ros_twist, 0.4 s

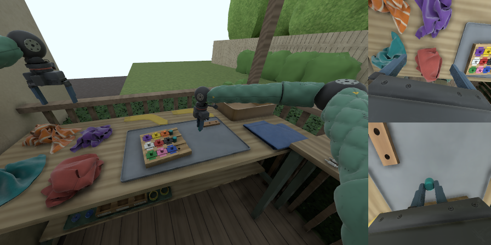R 764 -214 884, 0 0 -100, -97 -23 0, 23. L 739 451 1107, 0 0 -100, 0 -100 0, 110. Camera 146 -13 1315, 84 -14 -53, -16 -99 0

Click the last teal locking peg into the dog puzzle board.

right_twist: {linear: {x: -0.142, y: 0.180, z: -0.001}, angular: {x: 0.00, y: 0.00, z: 0.00}}
right_gripper: {position: 0.000}
left_twist: {linear: {x: 0.000, y: 0.001, z: -0.001}, angular: {x: 0.00, y: 0.00, z: 0.00}}
left_gripper: {position: 0.110}
